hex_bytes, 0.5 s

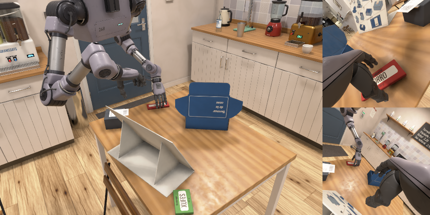R -150 448 918, 14 97 21, 53 -26 81, 70, tips 15 5 124, 24 89 125, 5 89 125, -15 89 122, -37 88 109. L -57 780 1375, 0 100 0, -20 0 98, 84, tips 15 3 124, 25 -96 125, 5 -97 126, -15 -96 122, -38 -95 107. Base. Camera 810, -2 51 86, 100 4 0

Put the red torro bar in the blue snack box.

80080080080080080047580080080080080080080080080080080080080080080080380387D8008008003358017B38007FC83980180083680080583580080A838818800800800
